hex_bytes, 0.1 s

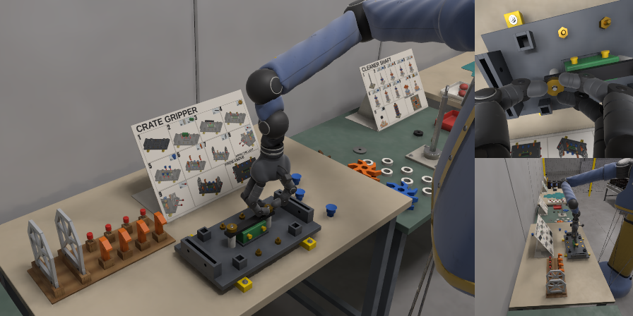R 96 827 1146, 0 100 0, -90 0 -44, 14, tips 0 -20 158, 15 16 160, -15 15 161. Base. Camera 919, 1 50 86, 100 -1 0

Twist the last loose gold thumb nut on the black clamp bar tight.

8008008007F37EBA57FF4800800800800800800800800800800800800
